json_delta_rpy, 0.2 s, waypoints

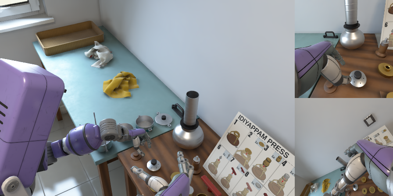R 423 -43 1314, -8 97 -23, 100 7 -5, 96, tips 15 -12 123, 21 106 124, 4 106 125, -13 107 122. L 501 342 912, 31 -32 -90, -75 -66 -3, 22, tips 15 -21 124, 15 -72 126, 6 -43 74, -10 -41 66. Camera 279 -441 1855, 22 75 -63, 96 -30 -1

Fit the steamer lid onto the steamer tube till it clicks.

{"right": {"position": {"x": 0.1, "y": 0.1, "z": 0.0}}, "left": {"position": {"x": -0.7, "y": -4.5, "z": -5.0}, "rotation": {"roll": -0.1, "pitch": 0.2, "yaw": 0.0}, "thumb": {"thumb_x": 0.1, "thumb_y": 0.2, "thumb_z": 0.0}, "index": {"index_x": -0.2, "index_y": 0.0, "index_z": -0.1}, "middle": {"middle_x": -0.4, "middle_y": 0.0, "middle_z": 0.7}, "ring": {"ring_x": 0.0, "ring_y": -0.2, "ring_z": -0.3}}}
